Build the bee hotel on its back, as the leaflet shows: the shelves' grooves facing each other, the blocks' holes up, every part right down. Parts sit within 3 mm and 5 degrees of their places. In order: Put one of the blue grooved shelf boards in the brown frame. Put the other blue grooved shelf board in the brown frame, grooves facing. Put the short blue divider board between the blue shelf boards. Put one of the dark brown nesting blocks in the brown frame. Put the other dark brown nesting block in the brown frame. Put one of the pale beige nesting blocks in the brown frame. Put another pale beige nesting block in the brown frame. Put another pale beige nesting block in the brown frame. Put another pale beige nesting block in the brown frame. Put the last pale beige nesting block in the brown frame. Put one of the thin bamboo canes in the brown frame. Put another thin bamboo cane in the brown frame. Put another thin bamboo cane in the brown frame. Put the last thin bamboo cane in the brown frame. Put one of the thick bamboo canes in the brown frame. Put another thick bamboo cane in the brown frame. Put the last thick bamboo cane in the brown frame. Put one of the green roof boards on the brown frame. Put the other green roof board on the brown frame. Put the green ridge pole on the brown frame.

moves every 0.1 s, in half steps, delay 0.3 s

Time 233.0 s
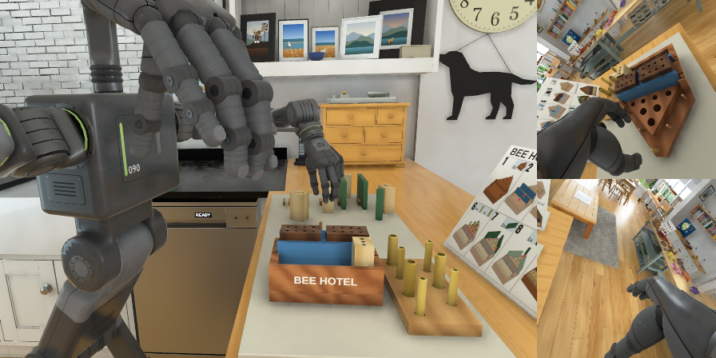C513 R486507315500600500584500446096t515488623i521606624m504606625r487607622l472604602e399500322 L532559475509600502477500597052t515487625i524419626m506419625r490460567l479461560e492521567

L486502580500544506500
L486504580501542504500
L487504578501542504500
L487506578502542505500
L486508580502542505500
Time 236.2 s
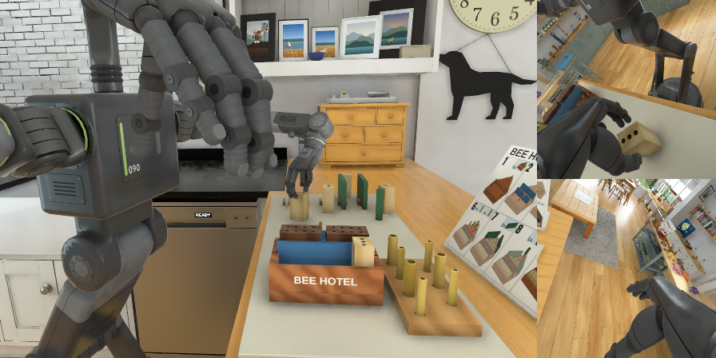C513 R486507316500600500584500446096t515488623i521606624m504606625r487607622l472604602e399500322 L523573523500600500563500578052t515487625i524419626m506419625r490460567l479461560e476520578

Lt502484500i498513500m498512501
Lt502482500i498512500m498511501
Li498512500m498512501
Lt501490499i499510499m499511499
L500500500t501485498i499513499m500514498
Lt502479495i499514498m500515496
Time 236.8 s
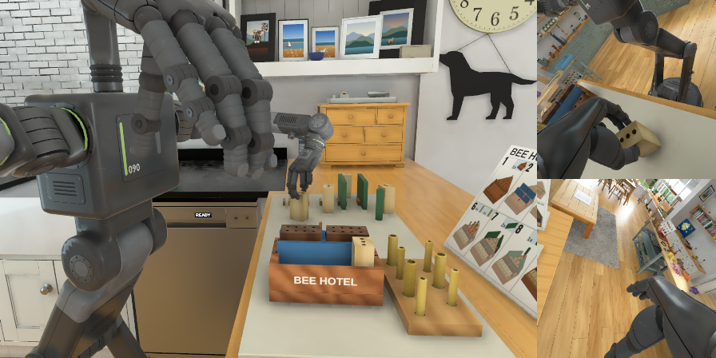C513 R486507315500600500584500446096t515488623i521606624m504606625r487607622l472604602e399500322 L523574523501600500563500578032t517475625i522429626m504429627r490460567l479461560e476520578

Lt502474493i499516496m501516495
Lt501472493i499516496
Lt500469492m501514495
Lt499467491
hold
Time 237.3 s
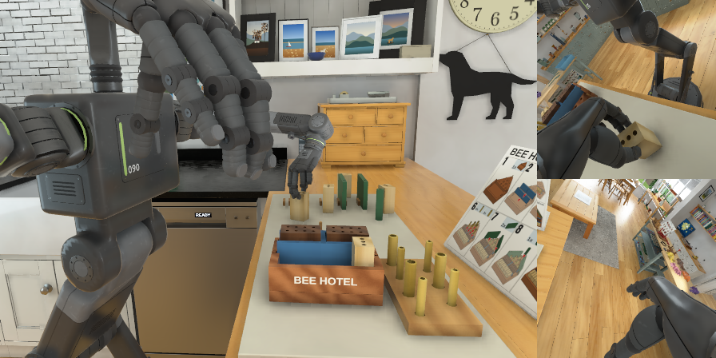C513 R486507315500600500584500446096t515488623i521606624m504606625r487607622l472604602e399500322 L523573523501600499563500578029t518477626i521432627m503434627r490460567l479461560e476520578

hold
L500484500
L499462497500498500500
L498430487500492500500
L495410473500484500500
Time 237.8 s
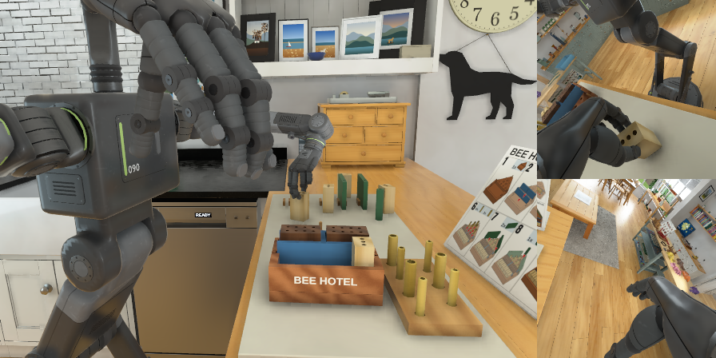C513 R486507315500600500584500446096t515488623i521606624m504606625r487607622l472604602e399500322 L523573523501600500563500578029t517476627i521432627m503433628r490460567l479461560e476519578

L492406450500474500500
L489416435500464500500
L489430424499460502500
L488440421499458502500
L488450421500458500500
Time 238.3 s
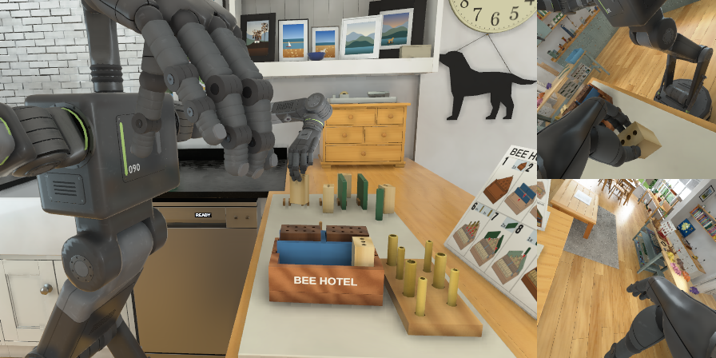C513 R486507316500600500584500446096t515488623i521606624m504606625r487607622l472604602e399500322 L522554515501600500549499587029t517476627i521432627m503433628r490460567l479461560e477517578

L490458422500458500500
L489468424498458499500
L489476424498458499500e519492490
L489484424498458499500
L489490424498456499500
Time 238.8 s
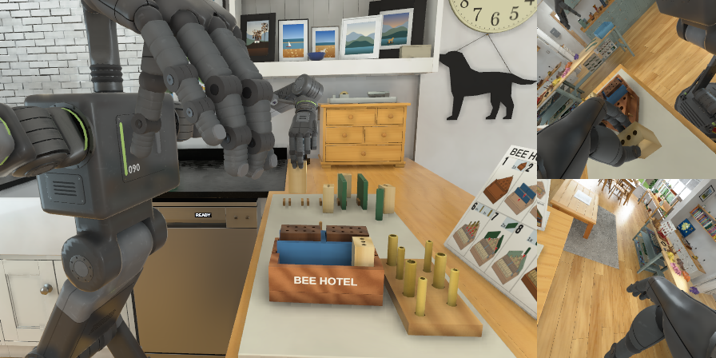C513 R486507315500600500584500446096t515488623i521606624m504606625r487607622l472604602e399500322 L520543496500600501517499599029t517476627i521432627m503433628r490460567l479461560e481516576

L487496423498456499500
L489498424500458500500
L489498424500458500500
Re502500501 L489498424500458500500e550490454
L487498423498458499500e552484444
